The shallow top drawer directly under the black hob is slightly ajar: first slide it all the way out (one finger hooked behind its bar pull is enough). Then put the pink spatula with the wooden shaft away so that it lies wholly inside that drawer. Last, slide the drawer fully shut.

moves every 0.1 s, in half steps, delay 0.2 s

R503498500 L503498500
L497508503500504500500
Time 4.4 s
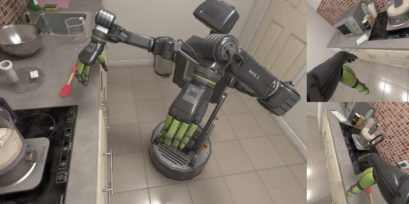C545 R449620405500600500442500419096t515488623i521606624m504606625r487607622l472604602e455615487 L523597327499600501557500582096t515512623i521394624m504394625r487393622l472396602e603590351

L490522508500508500500
L479546511500516500500
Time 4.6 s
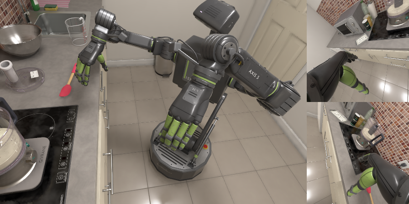C545 R449620404501600500442500419096t515488623i521606624m504606625r487607622l472604602e455615487 L522598327500600501558500581096t515512623i521394624m504394625r487393622l472396602e603590351

L465568515500524500500
L456586519500528500500
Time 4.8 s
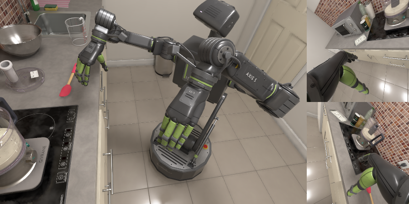C545 R449621404501600500442500419096t515488623i521606624m504606625r487607622l472604602e455615487 L521601328500600501561500579096t515512623i521394624m504394625r487393622l472396602e603591350

L452592521500530500500
L450594522500532500500e489550485
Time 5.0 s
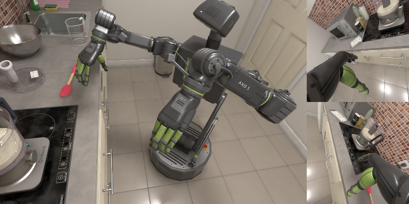C545 R449621404501600500442500419096t515488623i521606624m504606625r487607622l472604602e455615487 L516609329500600501568500573096t515512623i521394624m504394625r487393622l472396602e602595348

L453592522499532501500
L453592522500532503500
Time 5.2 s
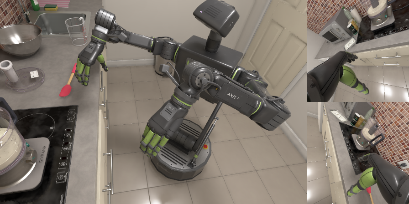C545 R449621404501600500442500419096t515488623i521606624m504606625r487607622l472604602e455615487 L511620332500600500576499565096t515512623i521394624m504394625r487393622l472396602e600601346

L452594524501532501500
L450594522500532500500
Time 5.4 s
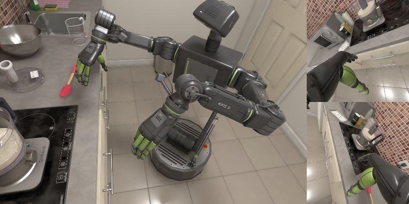C545 R449621404501600500442500419096t515488623i521606624m504606625r487607622l472604602e455615487 L505630334500600500583500555096t515512623i521394624m504394625r487393622l472396602e599606345

L450594522500532500500
L452594521499532501500
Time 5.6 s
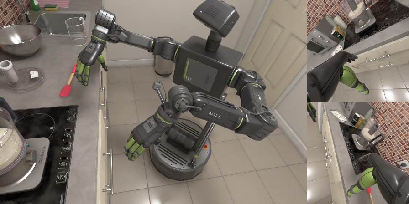C545 R449620404500600500442500419096t515488623i521606624m504606625r487607622l472604602e455615487 L498643337500600500591500542096t515512623i521394624m504394625r487393622l472396602e594616344

L453594519499530501500e464552510
R504496501 L454596515500526500500e463552515
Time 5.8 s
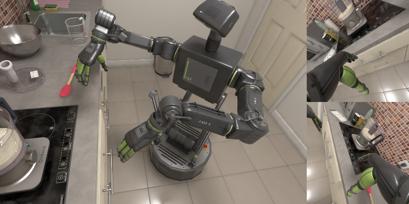C545 R449621404501600500442500419096t515488623i521606624m504606625r487607622l472604602e455615487 L494651339501600500594499534096t515512623i521394624m504394625r487393622l472396602e592619344

L455596511500518500500e457554521
L458598502500510503500e461552522
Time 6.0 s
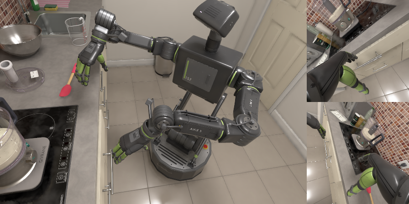C545 R449621404500600500442500419096t515488623i521606624m504606625r487607622l472604602e455615487 L488661341501600500597499523096t515512623i521394624m504394625r487393622l472396602e589625345

L462598498
L471580496
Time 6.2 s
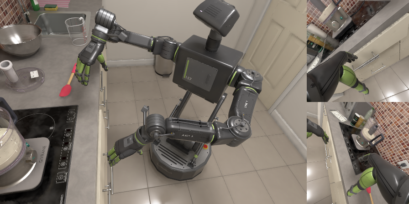C545 R449621404501600500442500419096t515488623i521606624m504606625r487607622l472604602e455615487 L483672342501600500599499517096t515512623i521394624m504394625r487393622l472396602e584630347

L483566498
L491554498
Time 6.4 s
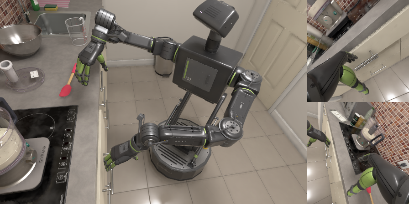C545 R449620404501600500442500419096t515488623i521606624m504606625r487607622l472604602e455615487 L479682341500600500599500516096t515512623i521394624m504394625r487393622l472396602e580636350

L497548500
L501544501
